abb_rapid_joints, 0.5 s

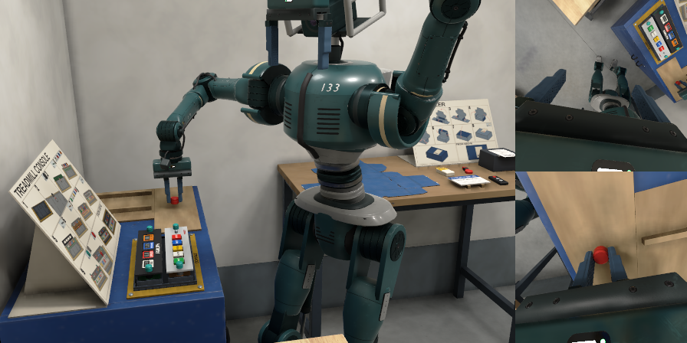R joints 96 103 -118 130 -106 74 -25, 259 -411 938, 0 0 -100, 82 -58 0, 24. L joints 157 30 -121 84 -37 105 -134, 379 172 1385, 0 0 -100, 0 -100 0, 110. Torso joints 474. Base. Camera 1128 798 1472, -68 -67 -30, -70 72 -2
T_ROB_R: MoveAbsJ [96.1,102.7,-118.3,129.5,-105.6,74.1,-25.5], vmax, fine, tool0;
T_ROB_R: g_MoveTo 23.6;
T_ROB_L: MoveAbsJ [156.5,29.6,-121.3,84.2,-36.7,105.1,-134.5], vmax, fine, tool0;
T_ROB_L: g_MoveTo 110.0;
Set_torso [474.0];
Set_base [0.0,0.0,0.0];

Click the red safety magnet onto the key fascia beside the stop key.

T_ROB_R: MoveAbsJ [97.8,88.3,-111.4,131.1,-98.7,79.8,-11.3], vmax, fine, tool0;
T_ROB_R: g_MoveTo 0.0;
